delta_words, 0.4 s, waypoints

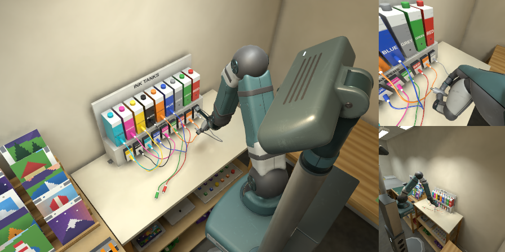R 52 1039 918, -57 82 -1, 47 34 81, 2, tips 19 33 107, 19 55 109, 6 45 63. Base. Camera 1197, 0 74 68, 100 -1 0

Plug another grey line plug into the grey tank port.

R left 4 up 11 away 38 tipnear 7 cw 11 tipleft 3 close 2t499505497i502491495m500500500 B500500500
